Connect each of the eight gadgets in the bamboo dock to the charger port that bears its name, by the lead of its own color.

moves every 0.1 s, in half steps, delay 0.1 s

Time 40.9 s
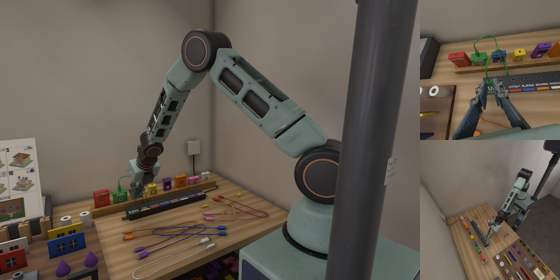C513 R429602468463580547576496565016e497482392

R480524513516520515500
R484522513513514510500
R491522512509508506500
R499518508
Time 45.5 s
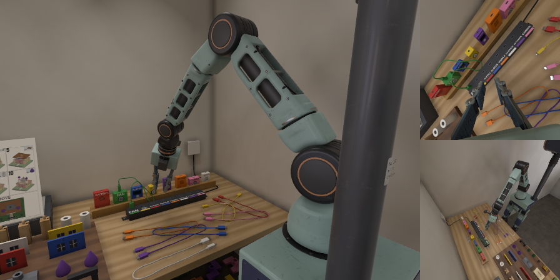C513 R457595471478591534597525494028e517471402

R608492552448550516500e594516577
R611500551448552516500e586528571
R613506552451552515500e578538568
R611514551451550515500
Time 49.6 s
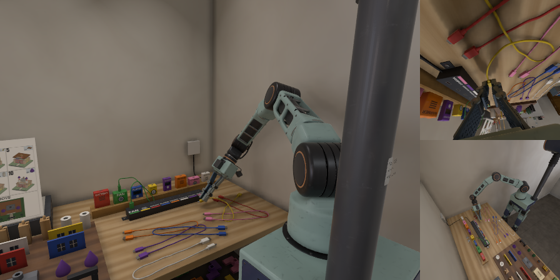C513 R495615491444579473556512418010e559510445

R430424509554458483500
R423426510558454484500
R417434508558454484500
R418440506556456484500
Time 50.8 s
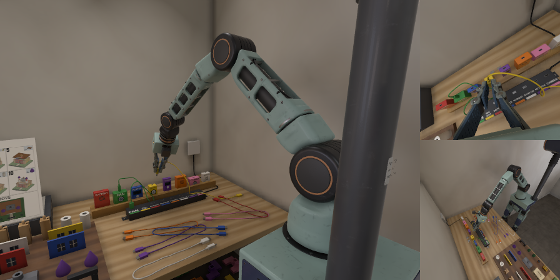C513 R443590500467579551591512541010e511482411

R473544519536474491500
R488536514522486494500
R496526509510496497500
R501516507
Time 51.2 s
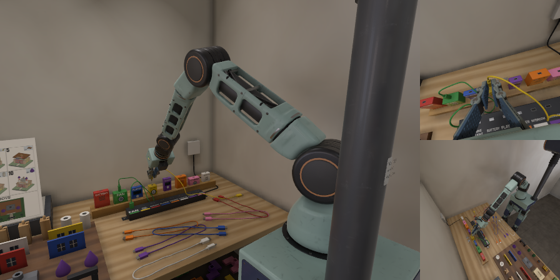C513 R438597503463571560585500553010e500488405

R503508503500500500500
R502504501
hold
hold
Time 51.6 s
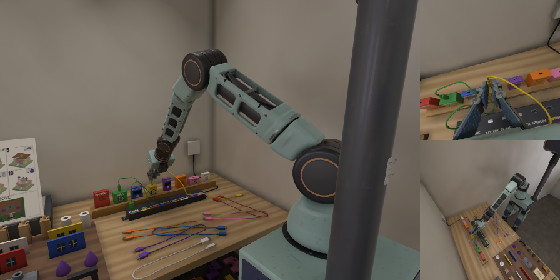C513 R439598504463571560585499553010e498490405

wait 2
R500508500
R501516498
R500518500
R500514500
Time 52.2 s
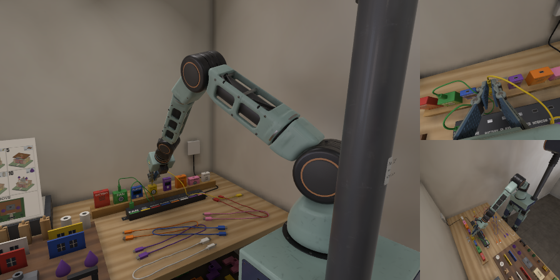C513 R439601503463571560585499553010e497491406

R503516499
R503522497
R504532495
R504540495
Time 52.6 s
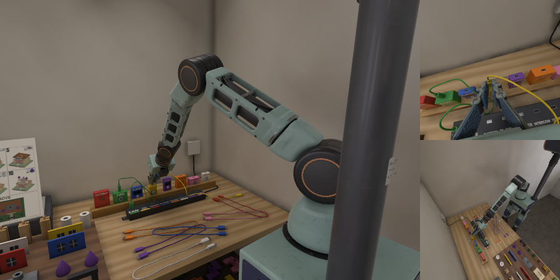C513 R439603503462569561585500553010e495494405

R504538495
hold
hold
R501516498
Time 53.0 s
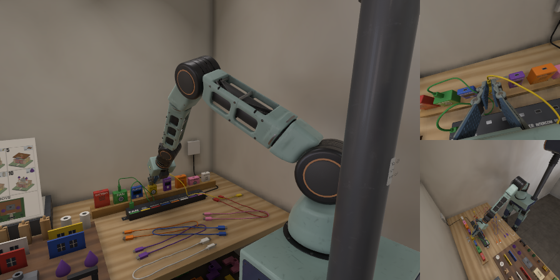C513 R439604503461569562585500553010e493495404

R499502502495500496518
R499500502
hold
R498496499
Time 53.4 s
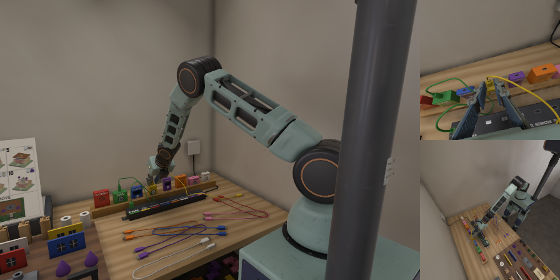C513 R439604504462570560585499553028e495494405

hold
hold
hold
R509486488
R519470475499498497500
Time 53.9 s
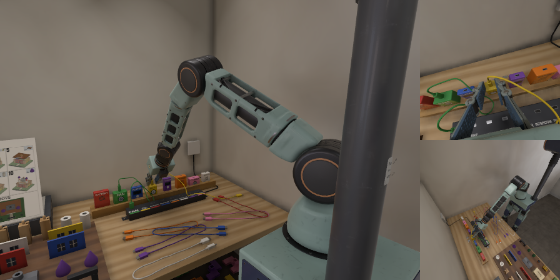C513 R439604503462571560585500553028e496492405

R534454464496490488500
R551448464493478475500
R570452481492470467500
R581460498491466464500e629456560
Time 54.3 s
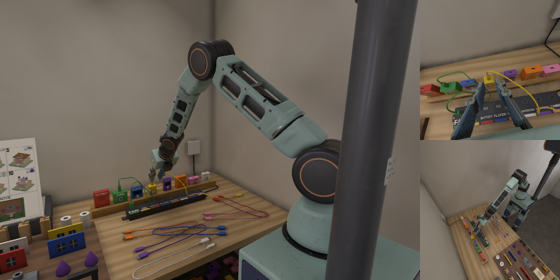C513 R445596497465575555580494560028e505482405

R587472504490462461500e621478559
R599480511487456456500e613494558
R613486519486454454500e594506551
R618494523485454451500
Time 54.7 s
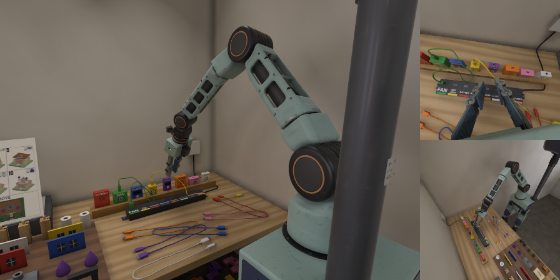C513 R467588498477589540551476582028e535476419

R618502523485452451500
R615510525485452451500
R615514525486454449500
R614520522488454450500
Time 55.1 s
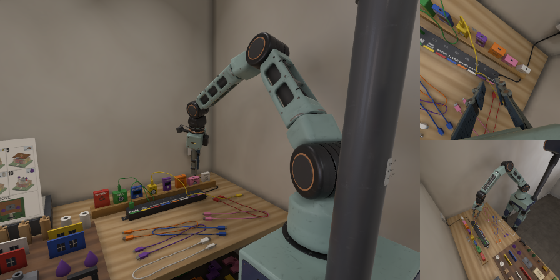C513 R492589503500597525510475596028e542481426

R610528520488454450500
R612536521488454450500
R598542520488456454500
R578546516490464460500
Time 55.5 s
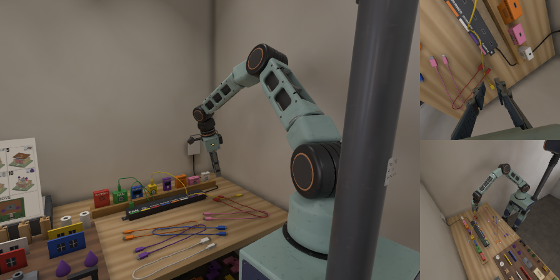C513 R513594506524595521474486595028e542485430

R552542510494474472500
R528536505497484481500
R514524503499492491500
R504512501
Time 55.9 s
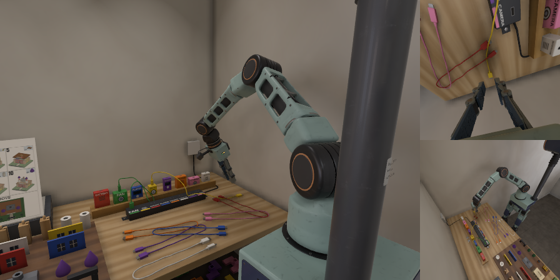C513 R526603509540589522452500588028e539491433

R500506500
hold
hold
hold
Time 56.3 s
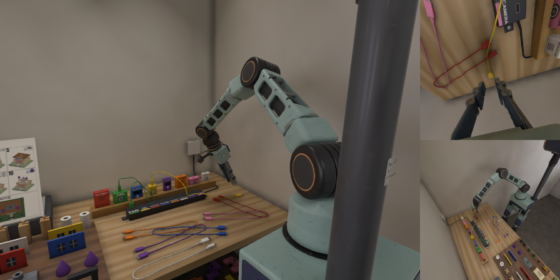C513 R526605509541588523451500587028e538492434

R508514507504502491500
R518530514509504482500
R521544517512506477500e461550517
R521548517514508475500
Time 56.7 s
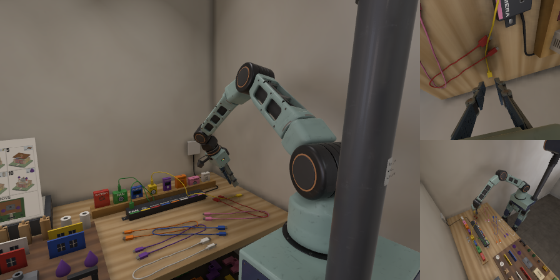C513 R529609511549584525453501588028e535496435

R518550514514508475500
R513546510511506478500
R510542506508502486500
R509538504505500493500
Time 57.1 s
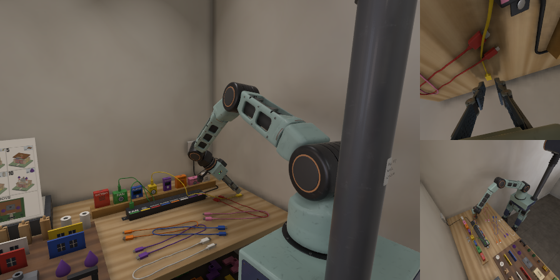C513 R533620514564571529458500591028e524512439

R506526502
R504516501
R502508501
hold
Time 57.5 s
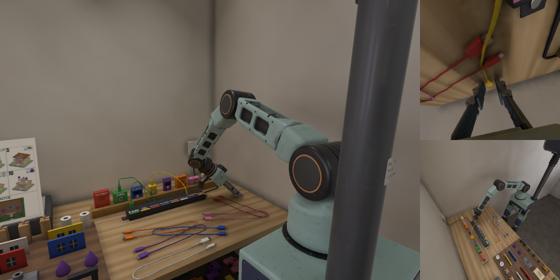C513 R533624514564570530458500591028e523515439

R500504500500500500472
hold
hold
R499504502499500502500
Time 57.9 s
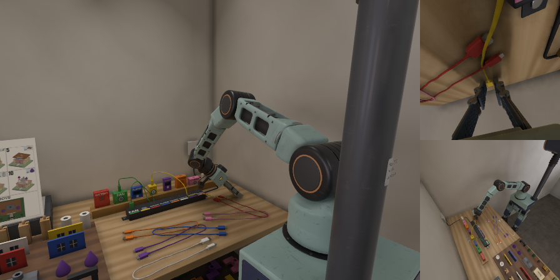C513 R533624514565570530458500591017e523515439

hold
hold
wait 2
R499488502
R498470506499498504500
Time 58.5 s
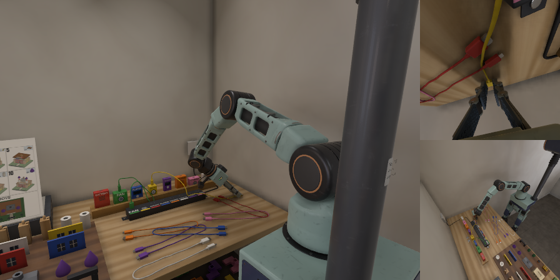C513 R533624514565570530458500591016e523515439

R495450513494498509500
R489440517492496514500
R483436527491496516500
R478442534491496516500
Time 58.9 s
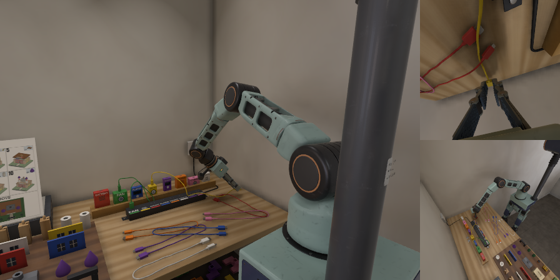C513 R532613517558576529456500590016e529506438

R472450543491496516500
R471458545493496517500
R474470539495496513500
R477480532496496509500
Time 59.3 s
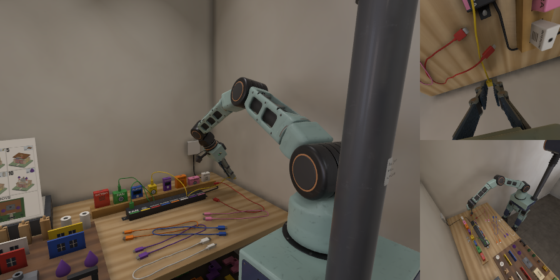C513 R526603526548584525453500588016e532508440

R483490521498498506500
R490494513499498504500
R495498507
hold
